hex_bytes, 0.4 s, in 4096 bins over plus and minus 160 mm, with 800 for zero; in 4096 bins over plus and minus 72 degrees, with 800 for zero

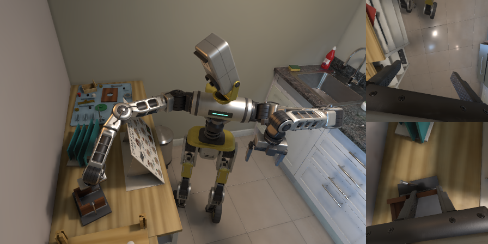R -346 964 629, -26 88 39, 84 0 55, 41. L 379 703 603, 0 100 0, 99 0 -14, 110. Base. Camera 1047, 5 66 75, 100 -8 0

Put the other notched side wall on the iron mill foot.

7E87FA830800800800FC8800800800800800800000800800800
